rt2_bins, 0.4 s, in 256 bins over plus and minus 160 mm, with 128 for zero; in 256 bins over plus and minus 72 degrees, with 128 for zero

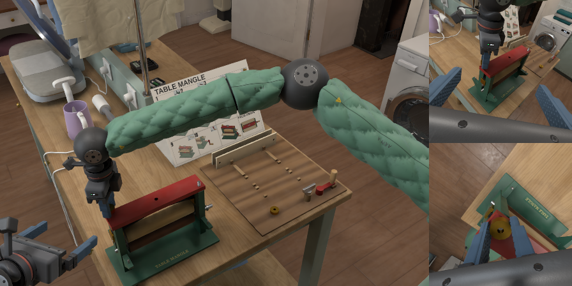R 778 336 229, 0 0 -100, 76 -65 0, 29. L 630 470 365, 53 -76 -37, -82 -58 0, 110. Base. Camera 1 536 1032, 64 -45 -62, -58 -81 -1

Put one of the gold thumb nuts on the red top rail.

0 128 128 128 128 128 48 254 128 128 128 128 128 128 0 128 128 128
